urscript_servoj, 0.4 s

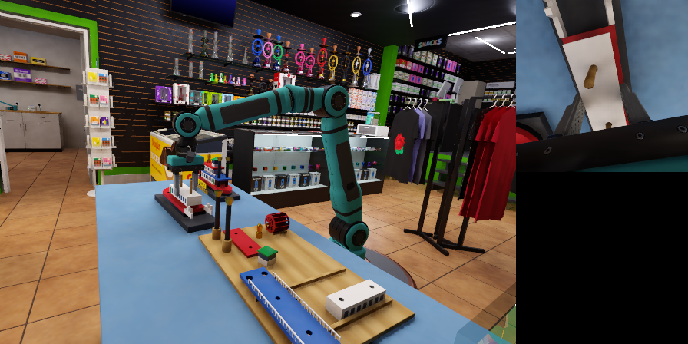R joints 15 14 93 0 73 75, 769 -190 79, 0 1 -100, 100 0 0, 49. Camera 1092 627 344, -59 -78 -21, -80 59 7
servoj([0.2634, 0.2523, 1.6164, 0.0063, 1.2683, 1.3049])
rq_move(141)

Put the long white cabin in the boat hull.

servoj([0.2634, 0.2555, 1.6316, 0.0068, 1.2471, 1.3026])
rq_move(167)
